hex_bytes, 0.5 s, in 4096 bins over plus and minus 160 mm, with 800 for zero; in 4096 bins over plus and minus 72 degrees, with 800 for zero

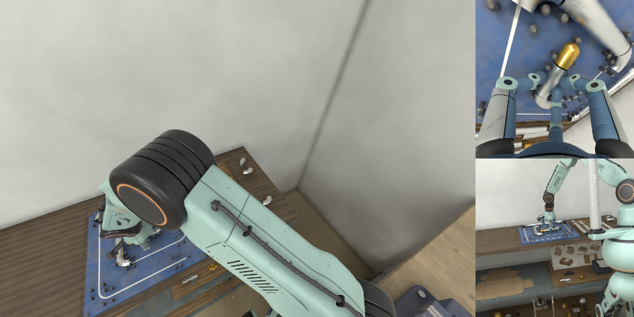R -345 695 293, -14 95 28, -44 -31 84, 21, tips 0 -24 145, 11 11 143, -12 11 143. Base. Camera 1529, 0 71 70, 100 0 0

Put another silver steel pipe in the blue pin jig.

800800800800800800AF38007608368F1876853708879858800800800
